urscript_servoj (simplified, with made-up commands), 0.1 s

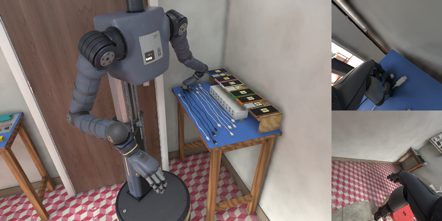R joints -28 13 17 131 29 -71 -14, 340 -300 179, 0 0 -100, 99 17 0, 96, tips 15 -12 123, 21 106 124, 4 106 125, -13 107 122, -28 104 102. L joints -22 37 61 26 16 -89 142, -128 623 -3, -7 -5 -100, 74 66 -8, 4, tips 17 -32 106, 18 -59 108, 6 -43 74, -10 -40 66, -21 -39 59. Torso joints 897. Base. Camera 752 -673 830, -55 64 -54, 78 62 -5
right: servoj([-0.4825, 0.2292, 0.2961, 2.2937, 0.4976, -1.2310, -0.2425])
right: rq_move(0)
right: set_thumb([0.015, -0.012, 0.123])
right: set_index([0.021, 0.106, 0.124])
right: set_middle([0.004, 0.106, 0.125])
right: set_ring([-0.013, 0.107, 0.122])
right: set_little([-0.028, 0.104, 0.102])
left: servoj([-0.3892, 0.6434, 1.0610, 0.4551, 0.2772, -1.5545, 2.4732])
left: rq_move(245)
left: set_thumb([0.017, -0.032, 0.106])
left: set_index([0.018, -0.059, 0.108])
left: set_middle([0.006, -0.043, 0.074])
left: set_ring([-0.010, -0.040, 0.066])
left: set_little([-0.021, -0.039, 0.059])
set_torso([0.897])
set_base([0.000, 0.000, 0.0000])

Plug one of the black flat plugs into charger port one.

right: servoj([-0.4828, 0.2290, 0.2959, 2.2950, 0.4969, -1.2315, -0.2421])
left: servoj([-0.3861, 0.6455, 1.0593, 0.4470, 0.2764, -1.5525, 2.4730])
left: rq_move(254)
left: set_thumb([0.018, -0.041, 0.102])
left: set_index([0.020, -0.050, 0.103])
left: set_middle([0.006, -0.043, 0.071])
left: set_ring([-0.010, -0.040, 0.063])
left: set_little([-0.021, -0.039, 0.057])
set_base([0.000, 0.000, -0.0001])
